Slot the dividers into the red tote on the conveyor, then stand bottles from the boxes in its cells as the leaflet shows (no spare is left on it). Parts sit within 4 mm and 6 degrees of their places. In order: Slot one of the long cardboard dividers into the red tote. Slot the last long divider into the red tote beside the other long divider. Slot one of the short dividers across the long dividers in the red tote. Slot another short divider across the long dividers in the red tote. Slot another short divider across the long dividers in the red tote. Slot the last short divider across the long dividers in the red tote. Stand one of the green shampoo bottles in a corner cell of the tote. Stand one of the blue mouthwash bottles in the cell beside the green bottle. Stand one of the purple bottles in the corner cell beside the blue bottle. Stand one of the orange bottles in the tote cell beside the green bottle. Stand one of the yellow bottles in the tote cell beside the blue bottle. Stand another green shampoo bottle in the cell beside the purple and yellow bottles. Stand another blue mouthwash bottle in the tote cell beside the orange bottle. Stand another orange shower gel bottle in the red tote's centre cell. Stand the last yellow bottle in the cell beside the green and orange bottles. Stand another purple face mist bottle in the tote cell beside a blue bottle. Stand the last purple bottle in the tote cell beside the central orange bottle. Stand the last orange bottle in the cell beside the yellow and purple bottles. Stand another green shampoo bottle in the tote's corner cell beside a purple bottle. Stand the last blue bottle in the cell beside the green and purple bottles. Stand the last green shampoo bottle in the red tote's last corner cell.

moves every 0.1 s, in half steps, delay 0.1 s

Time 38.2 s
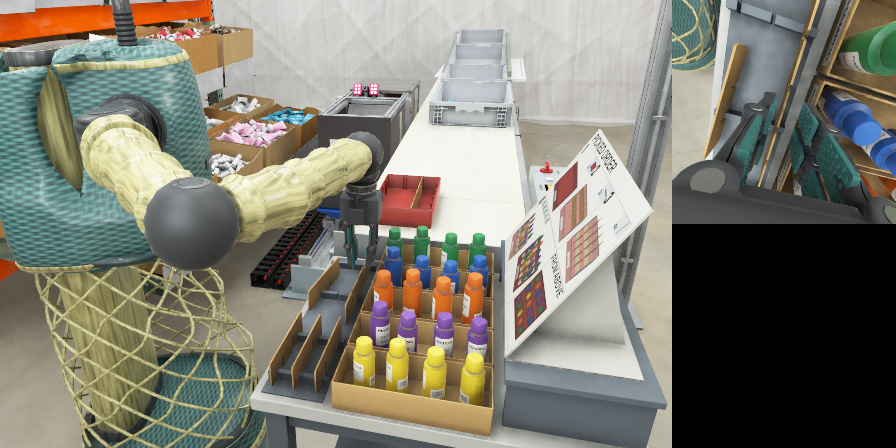C524 R512637504500600500597500474026e455569399

R501500501
hold
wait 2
R500510503e501494499
R500524503
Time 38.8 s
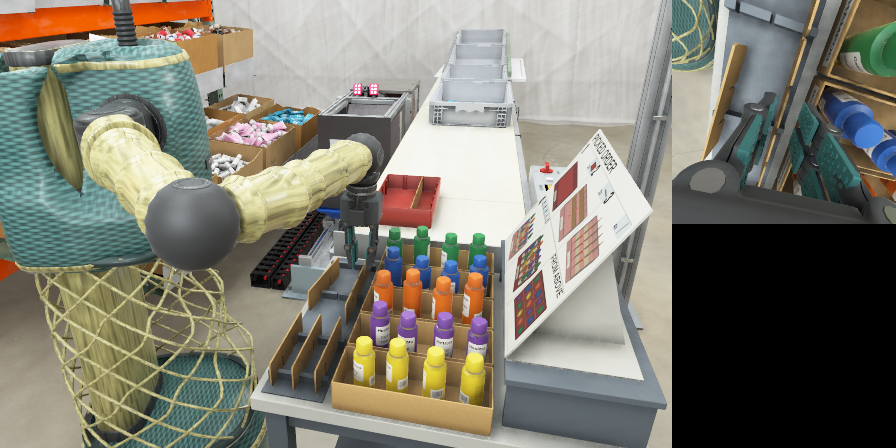C524 R512637504500600500597500474026e455569399

R499538501
R497546500
R499534499
R500520500
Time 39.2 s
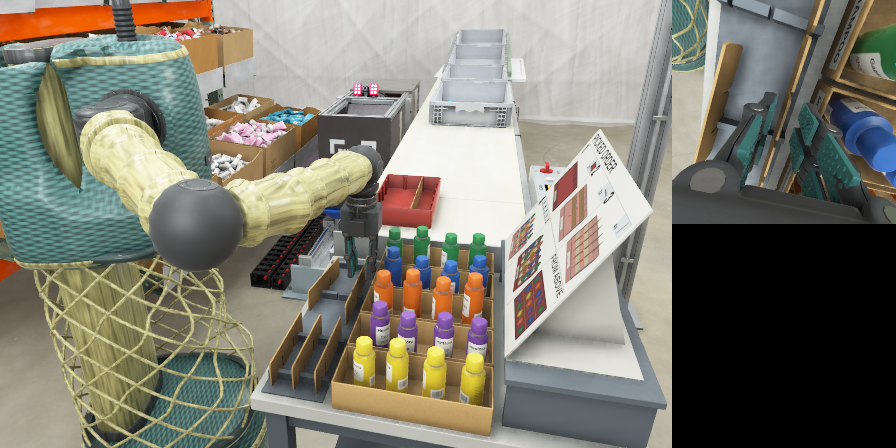C524 R512644505500600500597500474026e456570400

R500508500
R499502501
hold
R499500501500500500474
